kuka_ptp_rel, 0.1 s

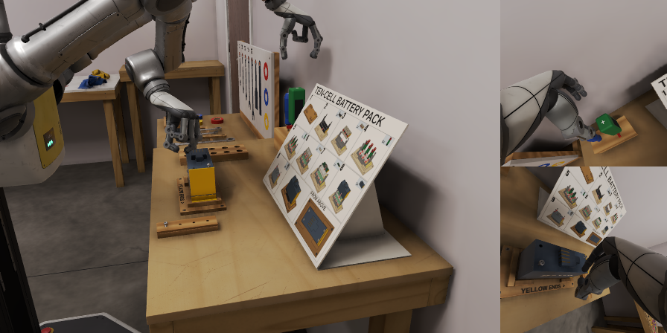R joints 121 33 -103 117 -86 97 -50, 437 -89 128, -12 -30 -95, 81 -58 7, 5, tips 17 35 123, 18 66 124, 7 47 80, -11 44 71. L joints 114 42 -96 50 -81 68 -148, 803 110 326, 1 3 -100, -100 -1 -1, 69, tips 12 -8 134, 26 -93 135, 7 -94 135, -11 -44 71. Torso joints 639. Base. Camera 419 -1038 448, 18 91 -36, 98 -21 -2

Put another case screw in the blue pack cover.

R: PTP_REL {A1 -1.14, A2 2.11, A3 -1.25, A4 2.05, A5 -0.39, A6 -0.05, A7 1.17}
R: GRIP(5.2)
L: GRIP(69.6)
